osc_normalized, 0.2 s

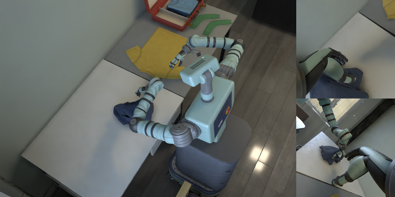R 387 -249 315, 16 48 -86, 27 82 51, 71, tips 13 -2 105, 18 81 105, 3 81 105. L 494 -8 204, 0 0 -100, -95 -31 0, 46, tips 13 -10 105, 17 -68 106, 4 -69 105. Base. Camera -186 842 1955, 31 -41 -86, -85 -53 -6

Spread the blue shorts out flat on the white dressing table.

[-0.003, -0.001, -0.004, 0.000, 0.000, 0.000, -0.76, 0.000, 0.000, 0.000, 0.000, 0.000, 0.000, 0.000, 0.000, 0.000, 0.000, -0.002, -0.001, 0.005, 0.004, 0.004, -0.14, 0.000, 0.000, 0.000, 0.000, 0.000, 0.000, 0.000, 0.000, 0.000, 0.000, 0.000, 0.000]
